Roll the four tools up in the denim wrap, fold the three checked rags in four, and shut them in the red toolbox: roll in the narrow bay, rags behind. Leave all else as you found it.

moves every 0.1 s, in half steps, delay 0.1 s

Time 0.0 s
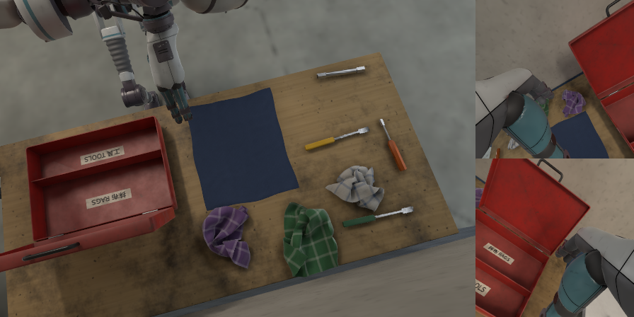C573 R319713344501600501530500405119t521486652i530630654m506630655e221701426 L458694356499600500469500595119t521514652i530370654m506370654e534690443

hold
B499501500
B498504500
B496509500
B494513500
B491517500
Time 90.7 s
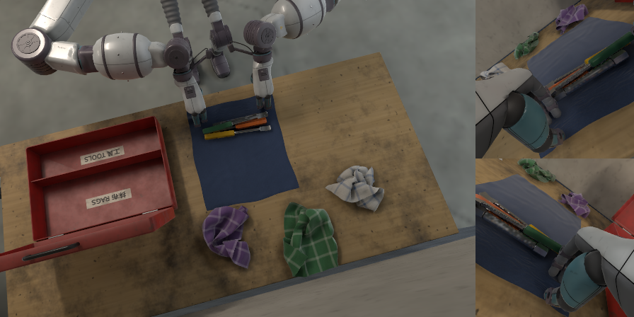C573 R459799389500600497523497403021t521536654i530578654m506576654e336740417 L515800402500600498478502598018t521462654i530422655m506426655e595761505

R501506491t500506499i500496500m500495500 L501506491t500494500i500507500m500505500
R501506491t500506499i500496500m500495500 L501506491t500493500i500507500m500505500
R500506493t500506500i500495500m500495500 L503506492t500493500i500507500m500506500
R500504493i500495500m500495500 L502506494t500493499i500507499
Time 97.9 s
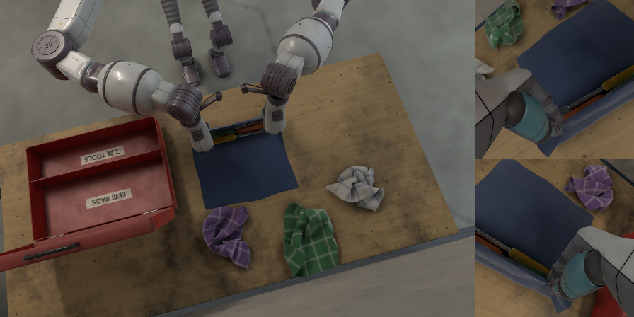C573 R465786363489588547519548414000t521549654i528566655m505560654e359732408 L520786376489588546480452586000t521451654i530435655m505439654e574750472

R500500493506500502500 L503500492506500502500e493490493
hold
hold
hold
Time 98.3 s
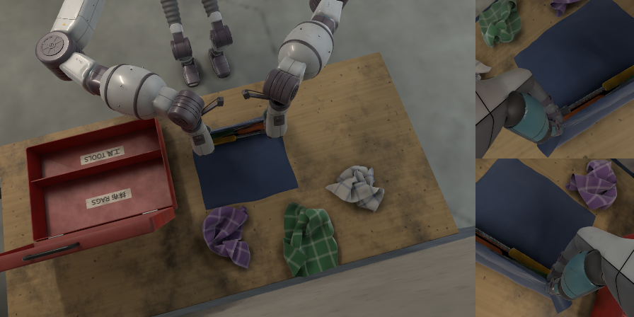C573 R465786363489586549519550416000t521549654i528566655m505560654e361732408 L521786375488586549481450584000t521451654i530435655m505439654e573748471

hold
R499500497498500499500 L501500498498500499500
R501502496 L501500496
R500502493496500499500 L502502494496500499500
R501502488491500499500 L502502489492500497500
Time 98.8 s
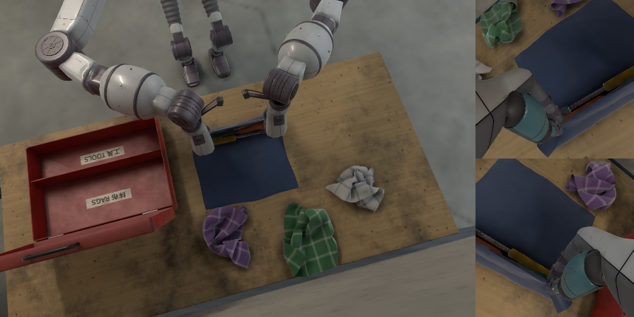C573 R465786362489587548519550415000t521549654i528566655m505560654e361732408 L521786375489587548481451585000t521451654i530435655m505439654e573748471

R502502487489500498500 L504504488489500498500
R502504487489500498500 L503502485488500496500
R503506485488500496500 L505504486489500498500
R503506485488500496500 L503504485488500496500
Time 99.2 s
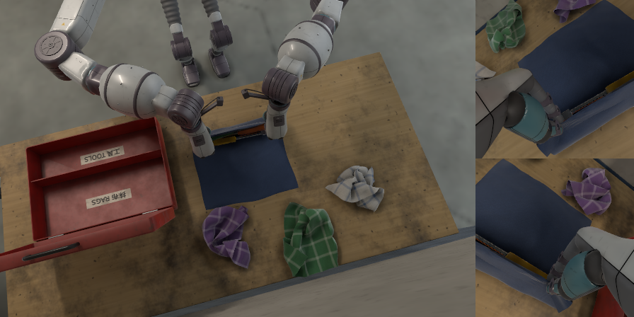C573 R466786359490590543520544412000t521549654i528566655m505560654e360732408 L521787372490590542480457588000t521451654i530435655m505439654e574749472

R503504485487500498500 L502506487488500496500
R501504484488500499500 L503504485488500496500
R503504485489500498500 L504504488489500498500
R502506487491500496500 L504504488491502499500
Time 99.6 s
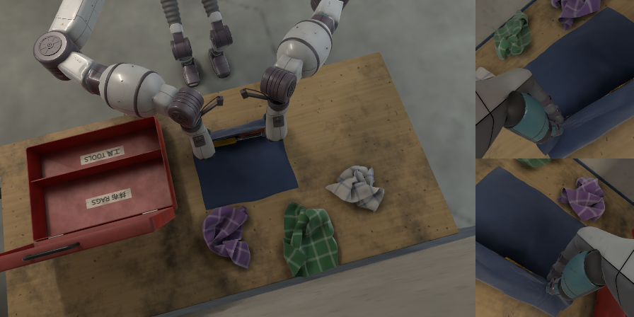C573 R467788356492594534520535409000t521549654i528566655m505560654e359732408 L522788368493594534479465591000t521451654i530435655m505439654e575750473

R500504493492500497500 L503504492494502498500
R499502494 L502500494496500499500
R499500497497500501500
hold
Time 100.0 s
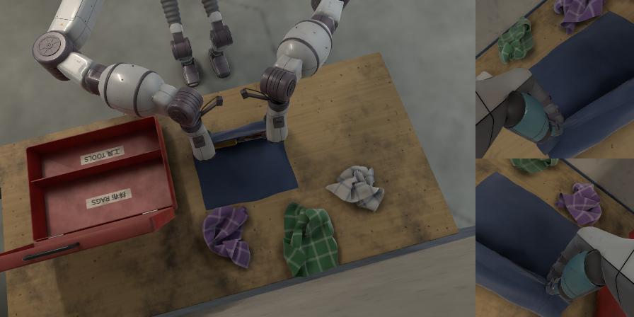C573 R467788354494595530521531407000t521548654i528566655m505560654e358733409 L522789367494595531479469593000t521451654i530435655m505439654e575751473

hold
hold
Rt504535485i500477490m502490495
Rt502520492i501491496m501503499
Rt500487500i501520502m500526503
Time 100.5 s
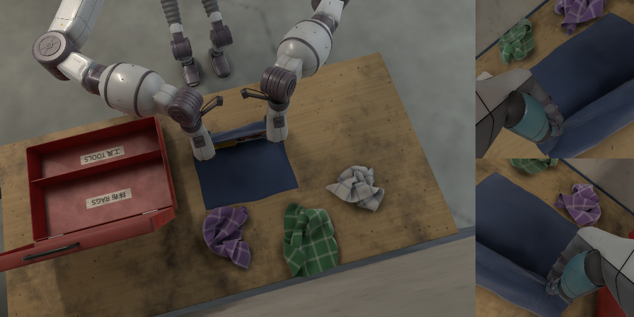C573 R467788354493595530521531407000t522548655i531565655m506560655e358733409 L522789367493595530479469593000t521451654i530435655m505439654e575751473

Rt499469500i499534500m499541502
Rt500462499i499532499m500532500
Ri499520498m500515498
Rt500488499i500510499m500508498
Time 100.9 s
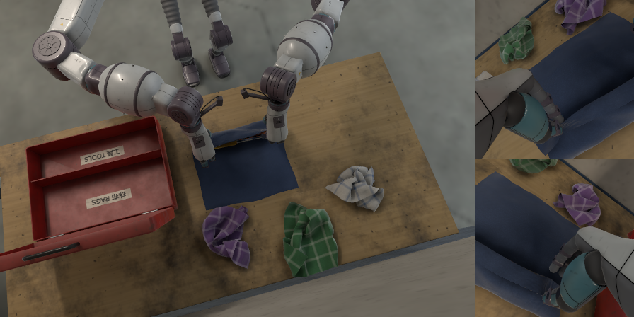C573 R467788354493595530521531407050t522524655i530593656m506596656e358733409 L523789367493595530479469593000t521451654i530435655m505439654e575751473

hold
hold
hold
hold
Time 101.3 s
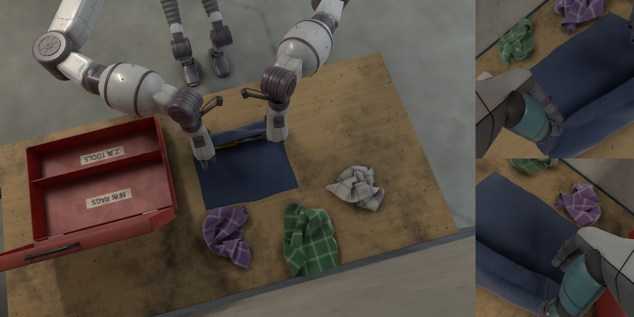C573 R467788354493595530521531407071t522512654i530603655m506603655e358733409 L523789367493595530479469593000t521451654i530436655m505439654e575751473

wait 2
R500498500
hold
R500496500
R500496500498500499500
R500488500494500498500
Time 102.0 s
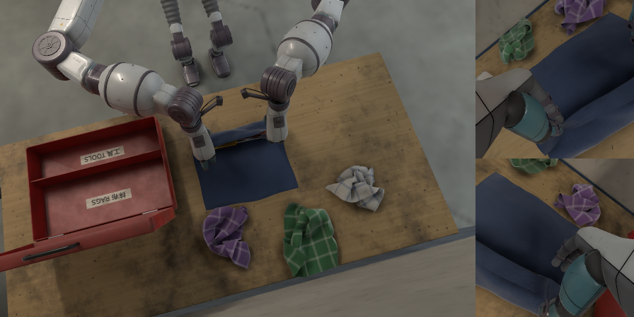C573 R467788354493595530521531407071t522512654i530603655m506604655e358733409 L523789367493595530479469593000t521451654i530436655m505439654e575751473

R499482502489500498500
R499478504487500498500
R499478504487500498500
R501476503487498498500
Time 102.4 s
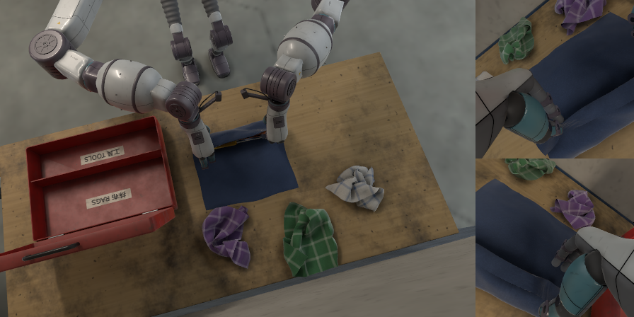C573 R467785354495597524521524405071t522512654i530603655m506604655e355731409 L522789367493595530479469593000t521451654i530436655m505439654e575751473

R502474501488500496500
R501476503488500496500
R499478502488500496500
R499482502489500498500
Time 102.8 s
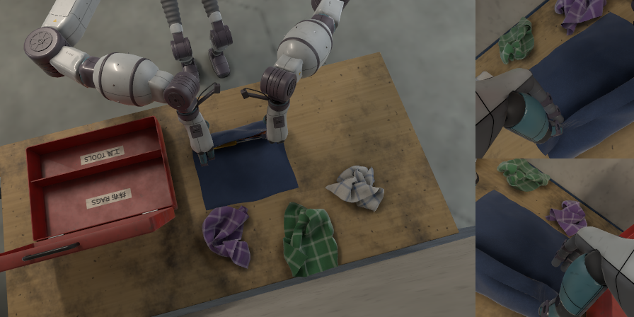C573 R467780354497599515522515404071t522512654i530603655m506604655e353730410 L523789367493595530479469593000t521451654i530435655m505439654e575751473

R499486502491500499500
hold
hold
hold
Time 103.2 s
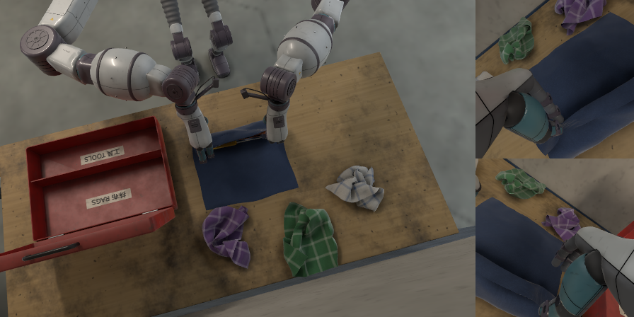C573 R467777354498600509522509403071t522512654i530603655m506604655e351729411 L523789367493595530479469593000t521451654i530435655m505439654e575751473

hold
Lt504467486i498523490
Lt502482493i499509496m501498499
Lt500514500i500481501m500478502
Lt501527500i499469500m500465501
Lt501538500i499466499m500462500
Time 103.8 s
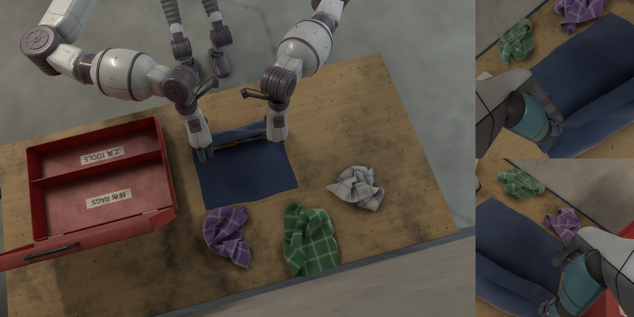C573 R467777354498600509522509403071t522512654i530603655m506604655e351729411 L523789367493595530479469593000t521451653i530433655m506433654e575751473

Li499478499m500477499
Lt499514499i500488499
hold
hold
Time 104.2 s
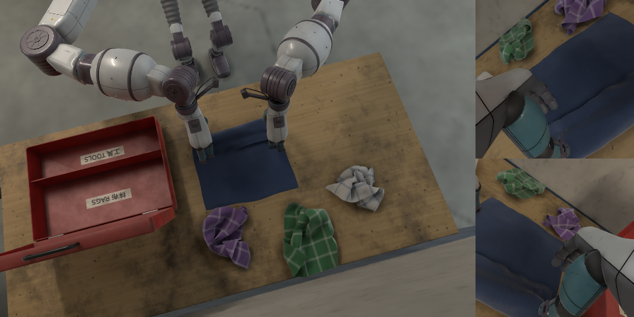C573 R467777354498600509522509403071t522512654i530603655m506604655e351729411 L523789367493595530479469593068t522487653i529399655m506397655e575751473

hold
hold
hold
hold
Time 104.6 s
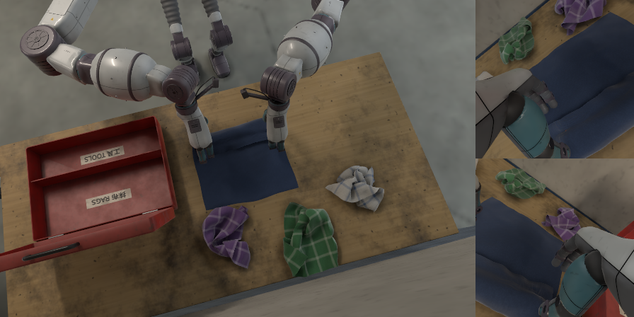C573 R467777354498600509522509403071t522512654i530603655m506604655e351729411 L523789367493595530479469593071t521488653i530397655m506397655e575751473

L500498500
hold
L500496500
L500496500498500499500
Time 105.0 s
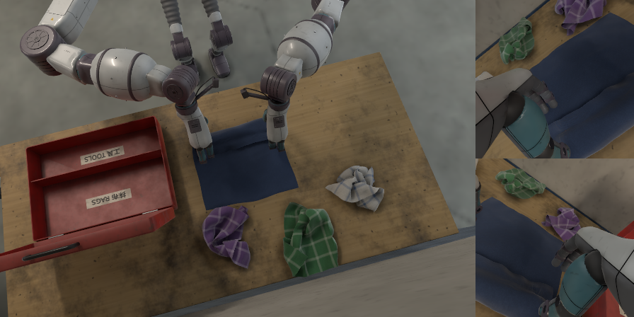C573 R467777354498600509522509403071t522512654i530603655m506604655e351729411 L523788367493595530479469593071t521488653i530397655m506397655e575751473

L499488502494500498500
L501482503489500498500
L499478504487500498500
L499476504487500498500
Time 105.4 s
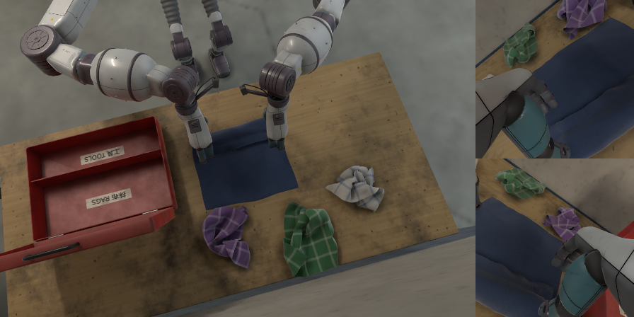C573 R467777354498600509522509403071t522512654i530603655m506604655e351729411 L523786367495597525479474594071t521488653i530397655m506397655e577750475

L499476502487500498500
L499476502485500497500
L498478503485500497500e514490515
L501478503488500496500
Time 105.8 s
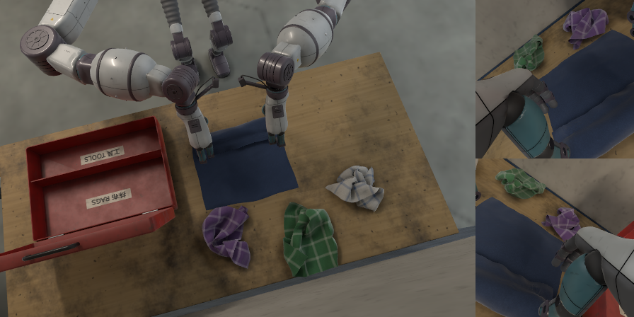C573 R467777354498600509522509403071t522512654i530603655m506604655e351729411 L522781367497599515478484596071t521488653i530397655m506397655e579750477

L502482501489500498500
L499488502493500500500
hold
hold
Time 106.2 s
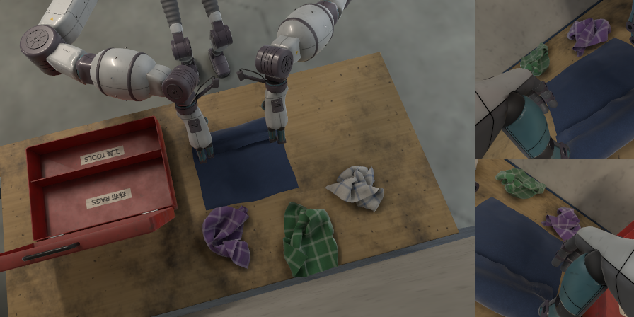C573 R467777354498600509522509403071t522512654i530603655m506604655e351729411 L522777367498600509478491597071t521488653i530397655m506397655e582748480

hold
R502502501t500497500i500503500m500503500 L498502503t500502500i500497500m500497500
R504504505499498497500t500494500i500507500m500507500 L495506504497500501500t500506500i500494500m500494500
R508510510497498493500t500492500i500508500m500508500 L490510508495498504500t500508500i500492500m500492500
R509514516496498492500 L485514511494498505500
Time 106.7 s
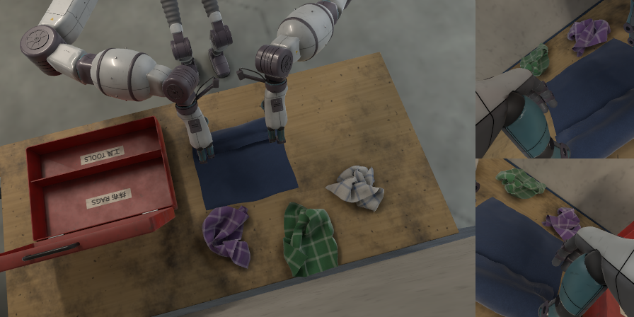C573 R467778354499600509522509403076t522510654i530606655m506606655e351729411 L522778367498600508478492597075t521490653i530394655m506394655e582749480

R512518521497498491500 L481518516493498507500
R515520520497498491500 L479522517493498507500
R517522521496498488500 L479524517492496509500
R514522522496498488500 L479522517492496509500
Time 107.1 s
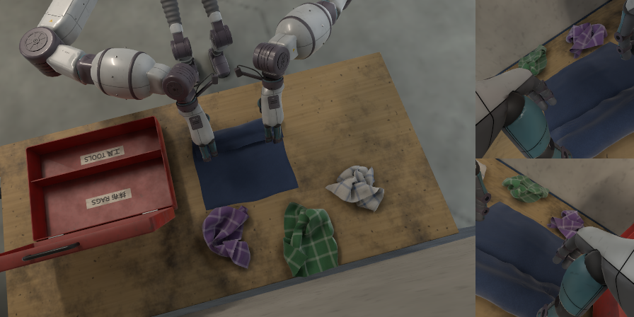C573 R470781358505600506524505403087t522504654i530611655m506612655e348732412 L518782370493600503477496597087t521496653i530389655m506389655e584753484

R511522520497498491500 L480524515494498508500
R510524517498498492500 L484522513495498507500
R509528511499498494500e493512503 L489526509497498505500e506514512
R505528506 L494528505e506512512
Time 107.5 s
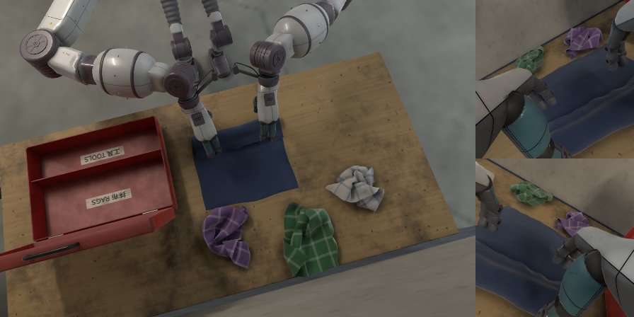C573 R473786362512599504526501403087t522504654i530611655m506612655e346736413 L514786373488599498475499597087t521496653i530388655m506388655e585758487

R501528503498500499500 L497530501499500502500e503512507
R500528500 L500530500
R500530500 L500530500
R500528500 L500528500
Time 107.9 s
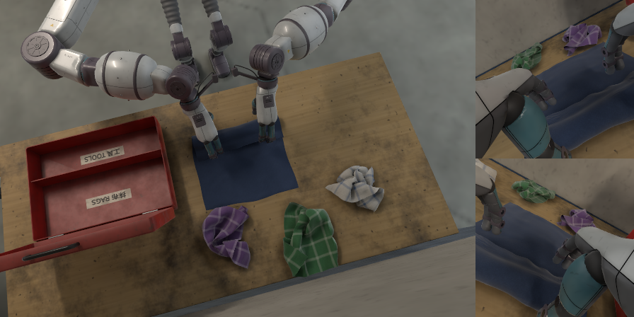C573 R473791363513599503526500403087t522504654i530611655m506612655e345739413 L513792373487599497474500597087t521496653i530388655m506388655e586760489

R500528500 L500526500
R500522500 L500524500
R500516500 L500516500
R500510500 L500510500
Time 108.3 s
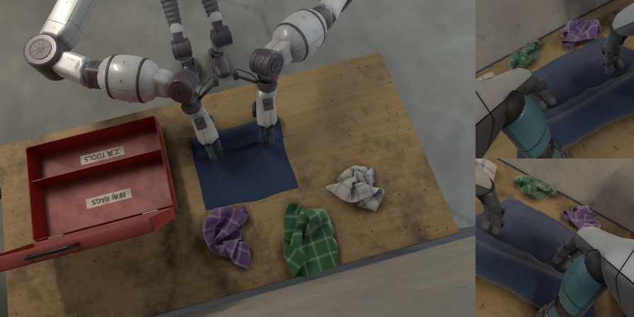C573 R473797363513599503526500403087t522504654i530611655m506612655e345741413 L513797373487599497474500597087t521496653i530388655m506388655e585763489

R500506500 L500504500
hold
hold
hold
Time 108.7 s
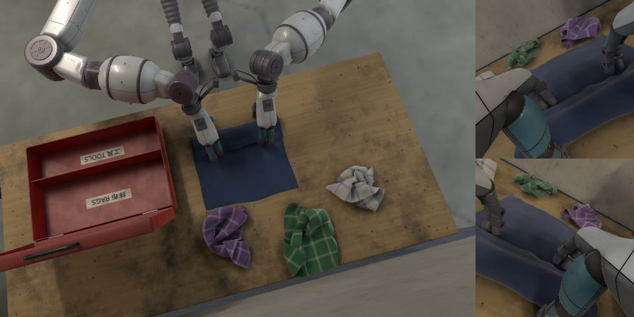C573 R473798363513599503526500403087t522504654i530611655m506612655e345742413 L513799373487599497474500597087t521496653i530388655m506388655e585764490

Rt500502500i500497500m500497500 Lt500494500i500504500m500503500
Rt500504500i500496500m500495500 Lt500493500i500505500m500505500
Ri500496500m500495500 Lt500493500i500505500
Rt500504500i500496500m500495500 Lt500494500i500505500m500505500
Rt500503500i500496500m500495500 Lt500495500i500505500m500505500
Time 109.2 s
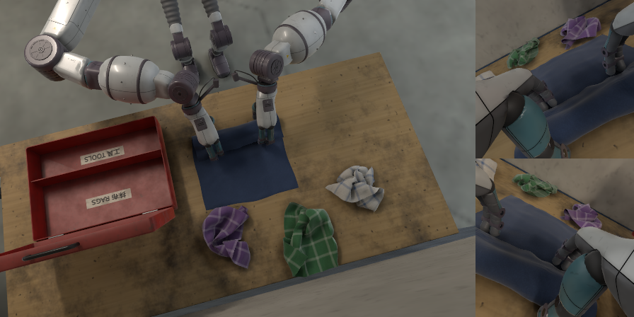C573 R473798363513599503526500403080t522507654i530608655m506607655e345742413 L513799373487599497474500597076t521489653i530393655m506393655e585764490

Rt500503500i500496500m500495500 Lt500495500i500505500m500505500
Rt500503500i500495500m500495500 Lt500496500i500505500m500505500
Rt499503500i500495500m500495500 Lt500496500i500505500m500505500
Rt499504500i500495500m500495500 Lt500496500i500505500m500505500
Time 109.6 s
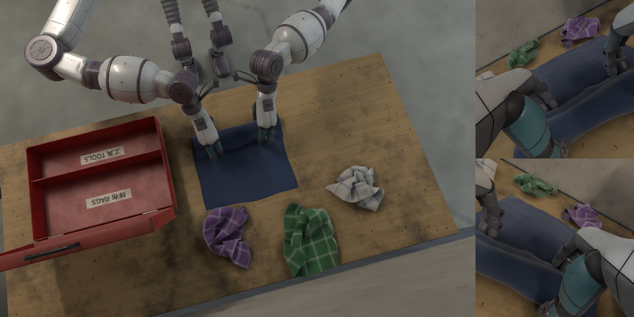C573 R473798363513599503526500403070t522511654i530601655m506600655e345742413 L513799373487599497474500597064t521484653i530400655m506398655e585764490

Ri500495500m500495500 Li500505500m500506499
Rt500504500i500495500m500495500 Lt500496500i500505500
Rt500504500i500495500m500495500 Li500505500m500506499
Rt500504500i500495500m500494500 Lt500495500i500505500m500505500
